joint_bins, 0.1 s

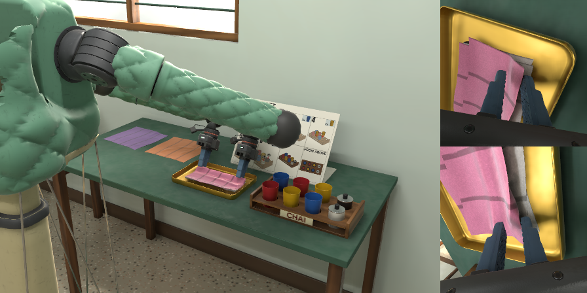R joints 50 56 -74 92 86 -96 -51, 639 -413 813, -49 4 -87, 87 -7 -50, 20. L joints 65 0 -96 67 95 -88 -27, 655 -229 815, -50 4 -87, 86 -7 -50, 20. Torso joints 823. Base. Camera -855 -1087 1626, 82 42 -39, 46 -89 1

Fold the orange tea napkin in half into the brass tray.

128 127 128 127 128 127 127 46 128 128 129 126 128 128 127 47 128 128 128 128
